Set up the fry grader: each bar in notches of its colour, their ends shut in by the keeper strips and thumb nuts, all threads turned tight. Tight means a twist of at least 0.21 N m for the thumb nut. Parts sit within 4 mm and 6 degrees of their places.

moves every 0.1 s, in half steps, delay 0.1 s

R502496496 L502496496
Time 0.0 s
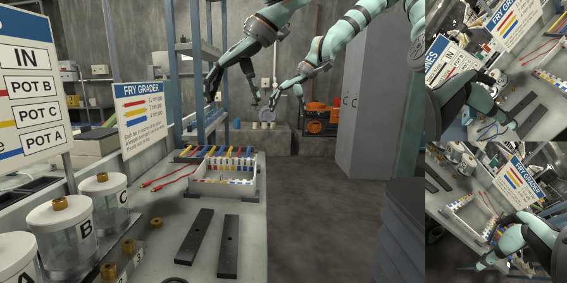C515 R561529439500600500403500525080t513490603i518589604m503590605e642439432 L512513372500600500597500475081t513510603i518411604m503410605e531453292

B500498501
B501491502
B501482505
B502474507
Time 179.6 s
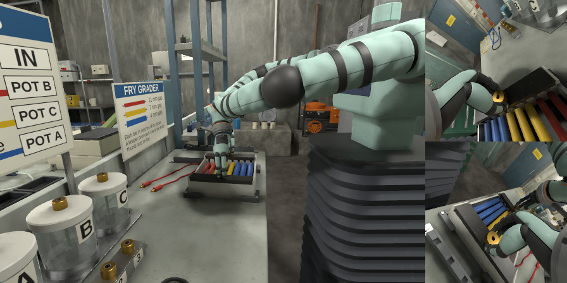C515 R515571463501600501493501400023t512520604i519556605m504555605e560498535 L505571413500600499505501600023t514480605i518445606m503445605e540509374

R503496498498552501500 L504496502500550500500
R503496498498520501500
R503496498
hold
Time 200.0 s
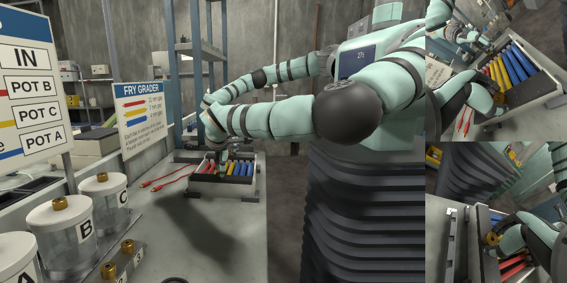C515 R515571463500600499558500419032t512517604i518562605m503562605e553504524 L506571414500600500506500400033t512483604i518438606m503438606e551516335

hold
hold
Rt501505500i500495500m500495500 Li500506500m501506500
hold
Rt500505500i500495500m500494500 Li500506500m500506500
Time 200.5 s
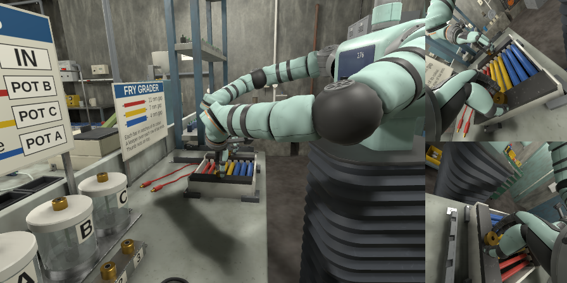C515 R515571463500600500558500419031t512517604i518561605m503561605e553504524 L506571414500600500506500400032t512483605i518439606m503439606e551516335

Rt500502500i500499500m500494500 Li500506500m500506500
Rt500501500m500499500 Li500506500m500506500
Rt501510497i500493498m501497498 Li500506500m500506500
Rt502519494i499488496m501495497 Lt501495499i500504498m500503498
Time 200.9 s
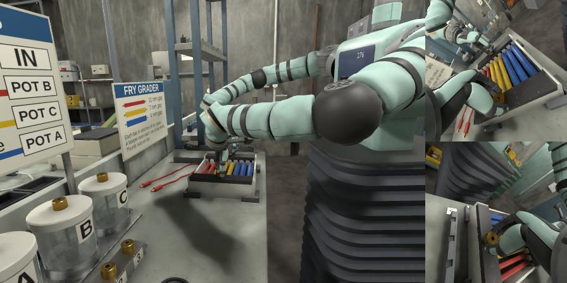C515 R515571463500600500558500419025t512520605i518558606m503556606e553504524 L506571414500600500506501400025t512483605i518446606m504446606e551516335

Rt502519494i499487496m501493497 Lt501484496i499509496m500505497
Lt502474493i499515494m500508496
Lt503472491i499516494m500509496
R504496500500508500500m500493498 L502496499500508500500i499517493m501510495
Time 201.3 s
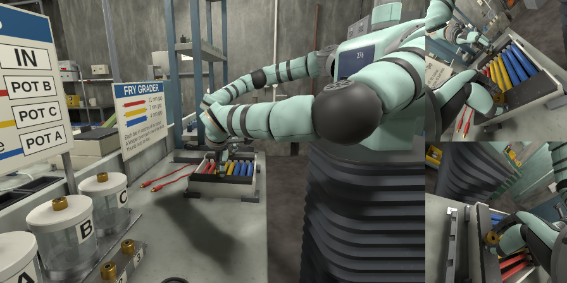C515 R515571463500600500558500419022t512522604i518557605m504556605e553504524 L506571414500600500505500400021t513481604i518448605m503447605e551517335

R506498498502522499500 L499496498500522500500m501511495
R506498498502530499500t504519494i500487496 L497496499498530501500t502474491
R504496500500532500500t505522493i500486496m500492497 L499496498498532501500m500510496
R502496499500534500500t507525491i499485495 L499496498500532500500
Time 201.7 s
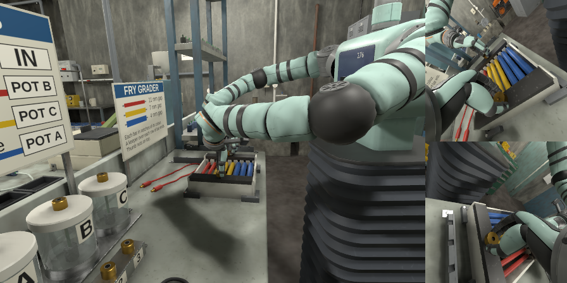C515 R516571463501600500547500412022t510521604i518556605m503556605e555504527 L505571414500600500491500400020t515481604i517448605m503448605e550517337

R500498500500534500500t507526490m500490496 L497496499500534500500t497474491i500518493
R500498500501534502500e512488518 L498496501500534500500
R499496498501534502500t505524491 L498496501500534500500
R497496499498532501500 L498496501500534500500t492475491
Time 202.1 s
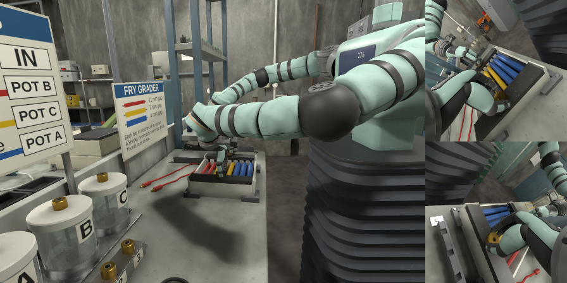C515 R516571463500600501523501403020t512523604i518555605m503557605e558502532 L505571413500600500467500405019t519480604i518448605m503449605e547517343

R497498499498534501500 L497496502500534500500
R497498499500534500500 L498496504501534502500t489475491
R497496499500534500500 L499496503501534502500
R496498500500534500500e503476508 L498496504500534500500t487475491i499519492m501507497
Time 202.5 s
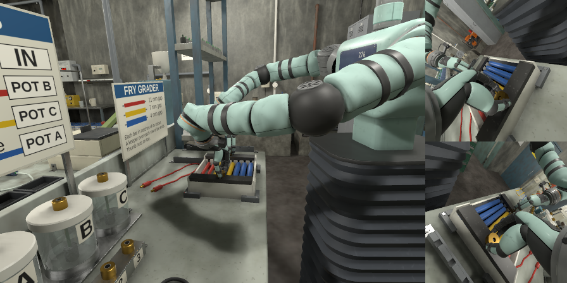C515 R516571463500600500498500400020t511523604i518554605m503557605e560500535 L505571413500600500445500416018t521479604i518448605m503450605e545517350

R496498500500534500500 L498496504500536500500
R494498502500534500500 L498496504500536500500t485476490
R494498502500534500500t508525491m501488495 L498496504498536501500
R494496502500528500500 L498496504498528501500
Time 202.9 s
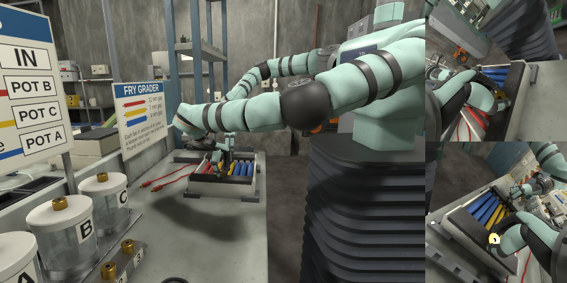C515 R517571463501600500473500404020t510523604i518553604m503557605e560494537 L505571413500600500426500432017t522478604i519447605m503450605e543516357

hold
Rt510526490i499489496 L498496504500506500500
hold
hold
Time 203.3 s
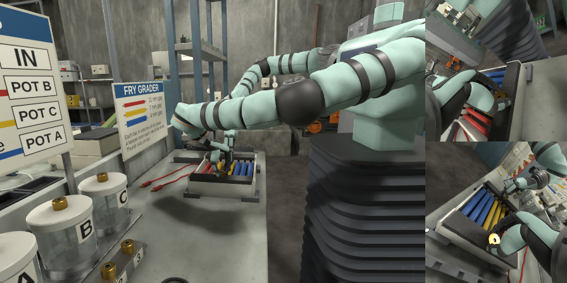C515 R517571463501600500463500407020t509522604i519553604m504557605e560491536 L506571413500600500419500441017t522478604i519447606m503450605e542515361

Rt506514496i499495498m499494498 Lt494488497i499510497m501504499
Rt499500500i499500500m500499500 Lt499500500i500501500m500501500
Rt500499500i499501500m500501500 Lt499501500i500499500m500499500
Rt500499500i499502500m500502500 Lt498502500i500499500m500498500
Rt500499500i500501500m500502500 Lt498502500i500499499m500497499
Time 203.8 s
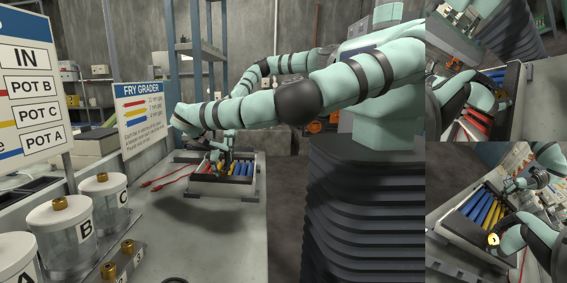C515 R516571463501600500462500407024t509520604i519555605m504559606e560491536 L505571414500600500419500442021t525479604i519444606m502448605e542515361

R499498503t500498500i500501500m500503500 Lt498503500i500499499m500497499
Rt501496500i500504500m500503500 Lt494506500i499494499m500491500
Rt503497500i499505500 Lt492507501i499493500
Ri498506500m499501500 Lt492503501i499495500m501494501
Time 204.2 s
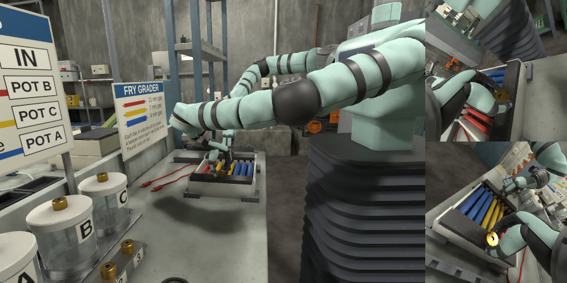C515 R515571463501600500462500408030t509517604i519559605m504562606e560491537 L505571414500600500418500442030t521484604i519440605m502442605e542515361

Rt502500500i499502500 Lt494499500i499499500
Lt496497500m501499500
Rt501500500
hold
hold
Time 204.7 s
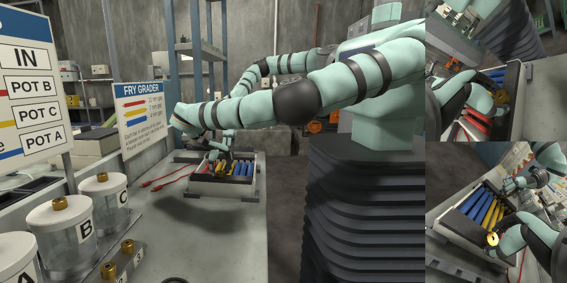C515 R515571463501600500462500408033t512516604i518562605m503562606e560491537 L505571414500600500418500442034t513484604i518437605m504438605e542515361

R504476500t500494500i500506500m500506499 L505476497t500506500i500494500m500493500
R504454502t500489500i500512500m500511499 L507452493t500511500i500489500m500488500e494472480
R507436510t500487500i500513500m500512500 L517436482t500512500i500488500m500487500
R507424519 L527426471t500509500
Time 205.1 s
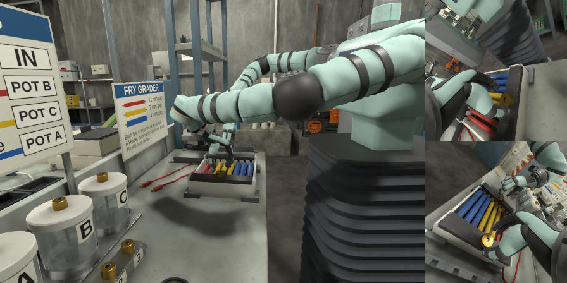C515 R516565464501600500462500408047t512510604i518570605m503569605e561488538 L506565413500600500418500442048t513490604i518430605m504430605e541512358

R510422522501500502500e526456521 L532422465
R510426522 L530426466
R506440517500500500500m500501500 L523440473
R503458512 L517458482
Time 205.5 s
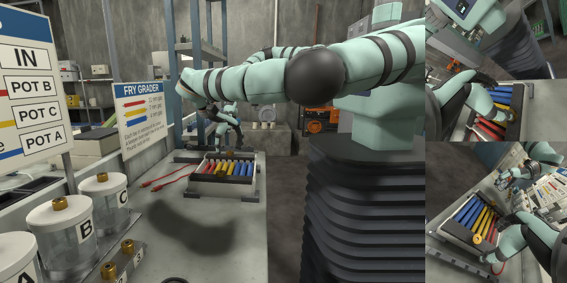C515 R517548469499600500462500408060t512503604i518576605m503575605e568479543 L512549406499600500418499442060t513497604i518425605m504424605e542504345

R503478508 L509478492
L503492498
hold
hold
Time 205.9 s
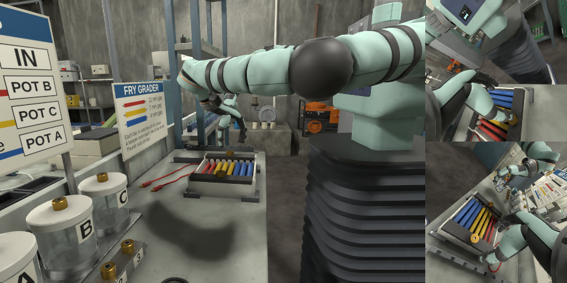C515 R517545471500600500462500408060t512502604i518576605m503576605e570476544 L513545405500600500418500442060t513497604i518425605m504424605e543501342

hold
hold
hold
hold
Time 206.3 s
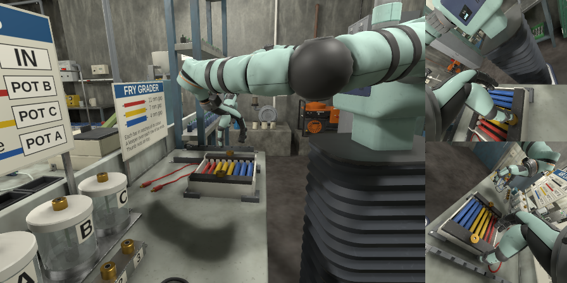C515 R517545471500600500462500408060t512502604i518576605m503576605e570476544 L513545405500600500418500442060t513497604i518425605m504424605e543501342

hold
hold
hold
hold
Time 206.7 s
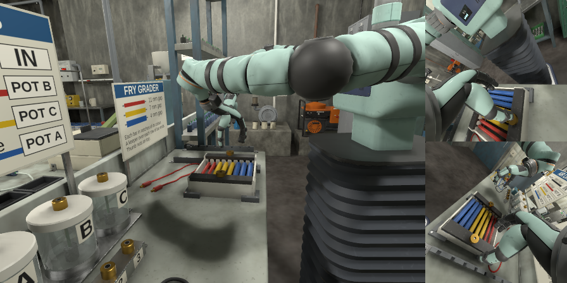C515 R517545471500600500462500408060t512502604i518576605m503576605e570476544 L513545405500600500418500442060t513497604i518425605m504424605e543501342

done
